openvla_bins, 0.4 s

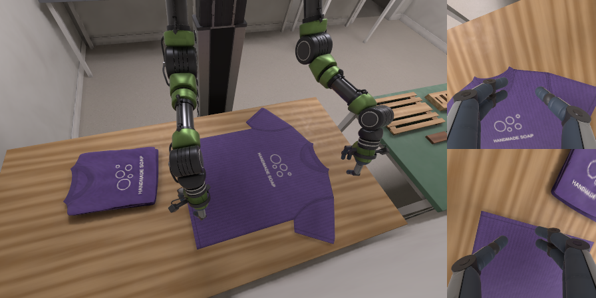R -112 192 692, -27 48 83, -60 -76 24, 44, tips 0 -31 145, 12 30 147, -12 30 147. L 505 61 821, 9 44 89, -8 90 -43, 44, tips 0 31 146, 12 -30 147, -12 -30 147. Base. Camera 1663, 8 -53 -84

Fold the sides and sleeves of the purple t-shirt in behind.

136 129 123 114 176 148 90 128 128 128 128 128 128 128 128 128 120 134 125 112 84 106 91 128 128 128 128 128 128 128 128 128 128 128 128
